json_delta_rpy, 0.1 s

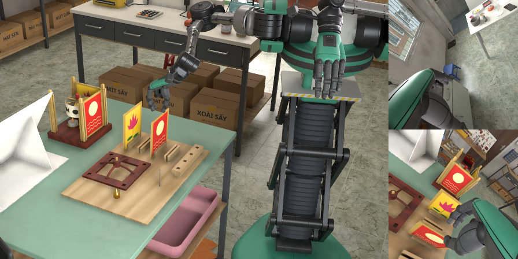R 157 -583 195, 1 0 -100, -33 -94 0, 22, tips 15 28 124, 24 65 126, 6 66 125, -10 40 66, -22 40 60. L 488 -91 483, 0 0 -100, -100 0 0, 96, tips 15 12 123, 21 -106 124, 4 -106 125, -13 -107 122, -28 -104 102. Base. Camera 1775 -304 1056, -86 -8 -50, -11 99 3

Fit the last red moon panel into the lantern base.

{"right": {"position": {"x": 1.1, "y": 2.0, "z": -7.3}, "grip": 0.24}}
